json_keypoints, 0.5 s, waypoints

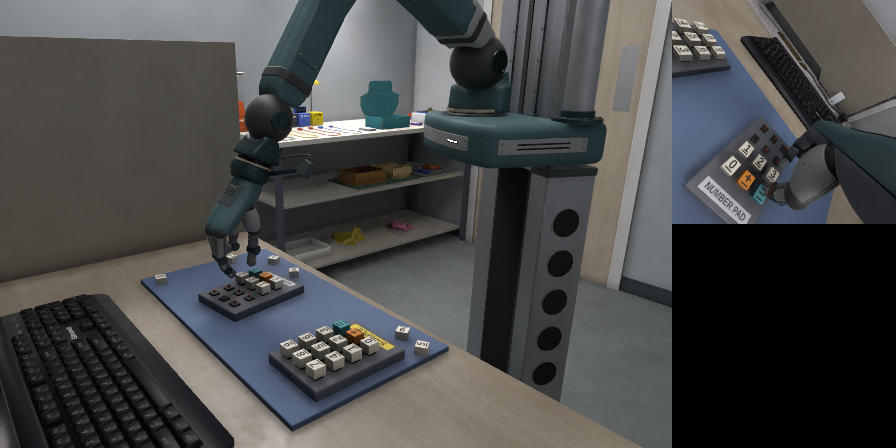R 574 239 58, -12 -19 -97, 81 54 -21, 13, tips 16 27 124, 15 66 125, 7 44 68. Camera 586 1008 365, -21 -93 -30, -98 22 0
{"arm": {"points": [588.4, 261.2, 174.9, 560.2, 229.5, 61.4, 587.2, 247.5, 54.5], "thumb": [15.6, 26.5, 124.4], "index": [15.3, 66.0, 125.2], "middle": [6.7, 43.5, 68.3]}}

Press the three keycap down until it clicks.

{"arm": {"points": [587.8, 262.4, 177.2, 570.5, 235.9, 60.5, 595.9, 252.7, 56.9], "thumb": [15.5, 28.1, 124.5], "index": [15.4, 65.2, 125.6], "middle": [6.7, 43.3, 73.7]}}
